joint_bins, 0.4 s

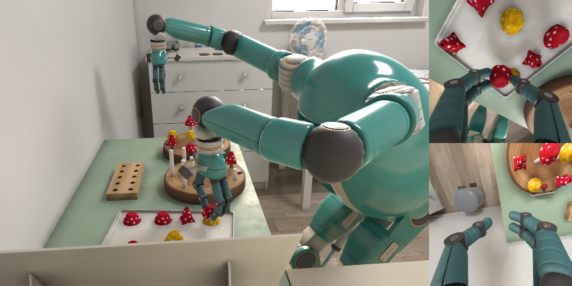R joints 106 98 -62 75 100 -104 -68, 506 -526 203, -1 0 -100, 29 96 0, 28, tips 0 -23 146, 12 22 146, -12 22 146. L joints 108 64 -70 110 -88 90 2, 490 148 64, 0 1 -100, 38 -93 -1, 31, tips 0 25 145, 12 -23 147, -12 -23 147. Torso joints 350. Base. Camera 677 874 528, -24 -90 -37, -96 27 -1

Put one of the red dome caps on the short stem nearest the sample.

127 128 127 129 128 129 128 56 128 128 128 128 128 128 128 128 128 160 81 131 120 145 144 175 33 128 128 128 128 128 128 128 128 128 130 128 128 128
